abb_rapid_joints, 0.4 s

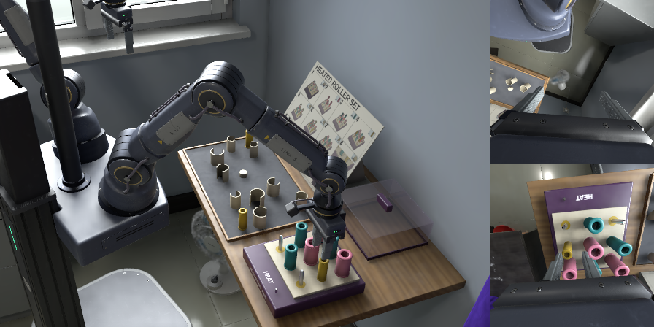R joints 44 27 -13 83 -7 55 -33, 332 -603 143, 0 0 -100, 31 95 0, 37. L joints -32 -15 -16 111 -23 90 19, 282 256 370, 0 0 -100, 0 100 0, 110. Torso joints 531. Base. Camera -458 -1268 1161, 51 62 -60, 78 -62 2
T_ROB_R: MoveAbsJ [43.8,27.0,-12.7,82.8,-7.1,54.5,-33.0], vmax, fine, tool0;
T_ROB_R: g_MoveTo 37.4;
T_ROB_L: MoveAbsJ [-32.4,-15.0,-15.5,110.8,-23.1,90.2,18.9], vmax, fine, tool0;
T_ROB_L: g_MoveTo 110.0;
Set_torso [530.9];
Set_base [0.0,0.0,0.0];

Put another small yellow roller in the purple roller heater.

T_ROB_R: MoveAbsJ [33.0,17.6,-13.9,102.1,-13.2,47.1,-19.9], vmax, fine, tool0;
Set_base [0.0,0.2,0.0];
